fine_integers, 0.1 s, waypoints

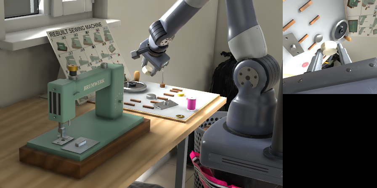R 496 -177 149, 44 -54 -72, 83 -7 55, 38. Base. Camera -222 1313 558, 43 -85 -29, -89 -46 4
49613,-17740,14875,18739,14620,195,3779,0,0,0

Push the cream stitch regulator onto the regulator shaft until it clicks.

46250,-11214,15792,19435,12583,2408,2849,37,4,-7
